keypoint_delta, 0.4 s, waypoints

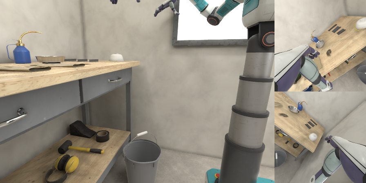R 212 -274 1222, -1 100 0, -96 -1 29, 93, tips 15 -37 105, 21 131 99, 4 132 103, -13 133 99, -32 124 76. L -52 -240 773, 0 100 0, 96 0 -29, 93, tips 15 10 122, 21 -103 119, 4 -105 123, -13 -106 119, -28 -101 98. Camera 932, 0 23 97, 100 -1 0

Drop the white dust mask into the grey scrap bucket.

R404591493442515483464473525t499500500i500499501m500499501r500501501l500500500 L525499493488501476509501524
